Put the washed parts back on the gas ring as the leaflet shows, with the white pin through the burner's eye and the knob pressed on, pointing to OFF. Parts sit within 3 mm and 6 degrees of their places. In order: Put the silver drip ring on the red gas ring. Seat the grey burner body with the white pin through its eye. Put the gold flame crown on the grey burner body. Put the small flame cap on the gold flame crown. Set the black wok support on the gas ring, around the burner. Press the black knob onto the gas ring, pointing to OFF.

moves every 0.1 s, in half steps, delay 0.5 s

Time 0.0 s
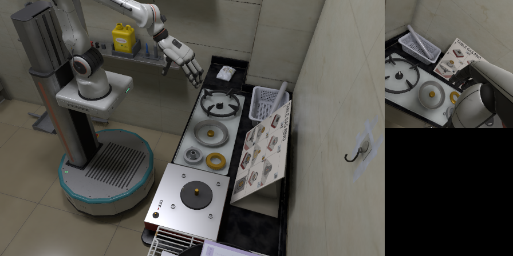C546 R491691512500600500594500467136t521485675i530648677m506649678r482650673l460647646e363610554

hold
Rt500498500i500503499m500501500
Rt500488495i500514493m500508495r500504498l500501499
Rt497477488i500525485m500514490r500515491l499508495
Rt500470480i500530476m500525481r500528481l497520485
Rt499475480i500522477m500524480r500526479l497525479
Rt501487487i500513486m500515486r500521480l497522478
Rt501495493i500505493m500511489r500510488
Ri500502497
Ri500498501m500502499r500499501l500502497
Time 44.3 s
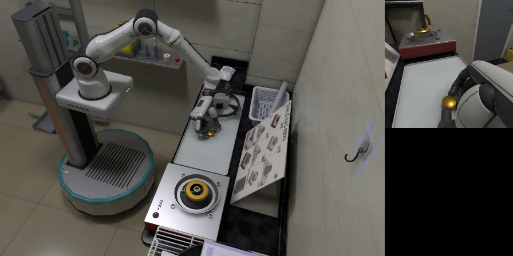C546 R528766494536581453424496436017t524538655i524592657m508562605r486557594l470555585e451649549

Rm500500496r500501496l500501497
Ri502491497m500500496r500501496l500501497
R499494498m500500496r500501496l500501497
R499480498m500501496r499501496l500501497
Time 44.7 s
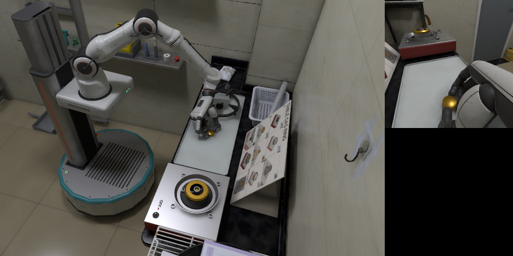C546 R528766494536581453424496436015t524540654i525591656m509562598r486557589l470557580e451649549

R497464495
R491450475502498499500m500502498r499502498l500501498
R488444454502494499500
R482448432500494500500
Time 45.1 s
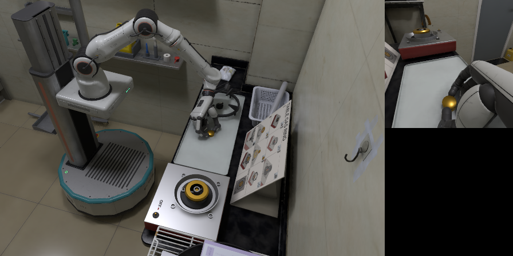C546 R528765494536581453424496436014t524540654i525590657m509562592r486558583l470558575e451649549

R479456421498494501500t501509497r500502499
R479462412500492500500
R478466409500490500500
R477470405498492501500
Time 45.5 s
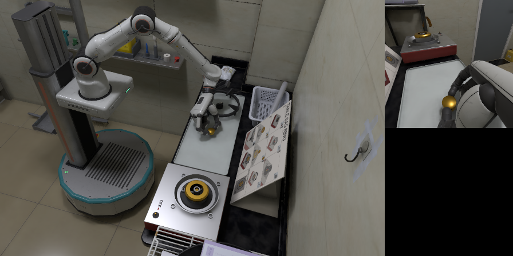C546 R527756489537581455425497434015t524540655i525590657m509564589r486560580l469559573e446642546

R477470405498492501500
R479468402498490501500
R477470403498490499500
R477470403499492498500
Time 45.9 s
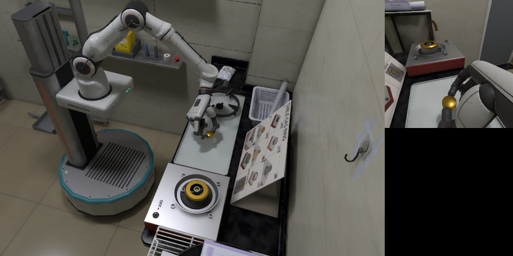C546 R524748473539581457429497430015t524540654i525590657m509564589r486561579l469560572e439635538

R477470403500492500500
R477468403498492501500
R477470405498492499500
R479470402498490499500
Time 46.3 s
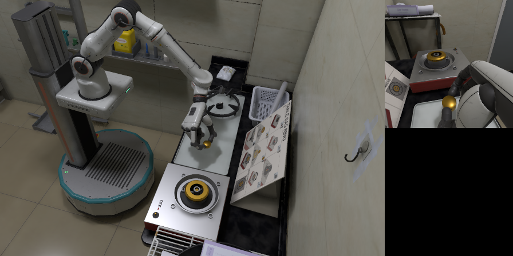C546 R520742452542581460435497424015t524540654i525590657m509564589r486561579l469560572e432631529

R479470402498490499500
R478472409498492501500
R480478414498492501500
R481490420499494498500
